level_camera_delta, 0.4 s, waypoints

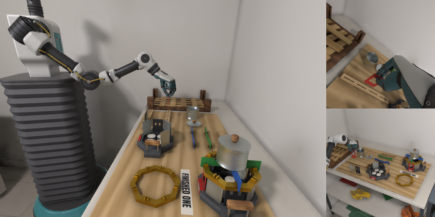R 34 236 867, 10 99 -1, 99 -10 -9, 0, tips 15 40 123, 23 52 126, 6 52 124, -10 40 59, -21 40 53. Base. Camera 391, 0 35 94, 100 -1 0

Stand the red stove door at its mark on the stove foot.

R467461429498500501500t502517493i498490496m500494497r499502498l500501499 B500500500
